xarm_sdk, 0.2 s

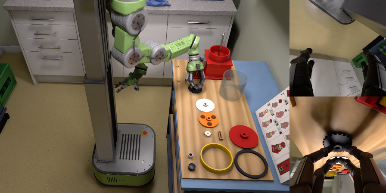R 438 -23 896, 16 -51 -85, 95 30 0, 21, tips 18 -19 146, 18 19 146, -18 7 146, -18 -4 146. L -2 257 611, -44 24 -87, -80 -55 25, 126, tips 18 74 147, 18 -74 147, -18 -74 147, -18 74 147. Base. Camera 176 -1187 1939, -2 71 -70, 100 4 1
right.set_servo_cartesian([438.0, -22.6, 895.7, -179.8, 32.0, 107.8])
right.set_gripper_position(145)
right.move_thumb(18.1, -18.7, 145.9)
right.move_index(18.4, 18.7, 145.8)
right.move_middle(-18.4, 7.0, 145.9)
right.move_ring(-18.4, -4.4, 146.3)
left.set_servo_cartesian([-1.8, 257.1, 611.4, 163.8, 25.5, -62.7])
left.set_gripper_position(850)
left.move_thumb(18.4, 74.0, 146.6)
left.move_index(18.4, -74.1, 146.5)
left.move_middle(-18.4, -74.1, 146.5)
left.move_ring(-18.4, 74.1, 146.5)
base.move(0.0, 0.0, 0.0)

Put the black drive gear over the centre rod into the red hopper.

right.set_servo_cartesian([439.4, -21.4, 921.7, -179.8, 32.0, 108.3])
right.set_gripper_position(45)
right.move_thumb(18.1, -13.2, 144.4)
right.move_index(18.4, 11.8, 143.8)
right.move_middle(-18.4, -1.5, 142.9)
right.move_ring(-18.4, 5.1, 142.3)
left.set_servo_cartesian([-2.0, 257.0, 611.5, 163.9, 25.6, -62.7])
base.move(0.0, -0.1, 0.0)
